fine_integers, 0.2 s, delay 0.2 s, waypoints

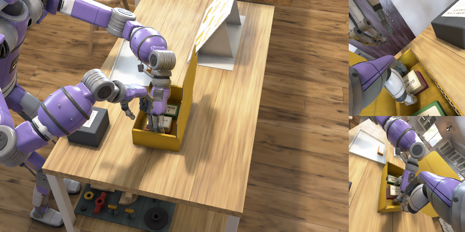R 541 -128 161, 17 1 -99, 47 88 9, 29, tips 15 25 125, 21 69 125, 4 69 126, -12 69 122. L 585 -56 42, 11 0 -99, -2 100 0, 66, tips 14 -3 124, 21 -85 126, 4 -84 125, -13 -84 122. Base. Camera 862 -976 1088, -16 67 -72, 97 24 1
54141,-12815,16108,7340,28903,725,2867,1506,2496,12452,2095,6870,12502,434,6856,12557,-1245,6924,12174,58513,-5578,4218,-349,30357,-15,6626,1444,-323,12415,2120,-8495,12566,374,-8402,12503,-1266,-8445,12182,0,0,0

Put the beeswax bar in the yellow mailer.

54135,-12814,16092,7280,28913,745,2866,1503,2631,12470,2097,6858,12499,437,6853,12555,-1268,6856,12169,58599,-5624,6329,-350,30355,-16,6330,1535,-769,12417,2116,-8593,12560,378,-8495,12502,-1263,-8547,12177,18,28,-5
